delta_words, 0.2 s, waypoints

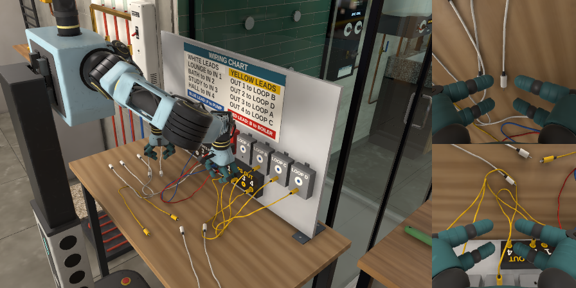R 26 680 976, 3 100 3, -62 -1 78, 25, tips 19 -20 109, 19 21 109, -19 20 109, -19 -20 109. L -239 816 1328, -1 100 2, 98 1 19, 24, tips 19 20 109, 19 -20 109, -19 -20 109, -19 20 109. Base. Camera 884, 0 49 87, 100 -1 0

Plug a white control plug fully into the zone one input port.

R right 0 open 1t500500500i500501500m500500500r500500500 L left 2 down 28 away 1 tipright 1 close 1t500500500i500499500m500500500 B500500500
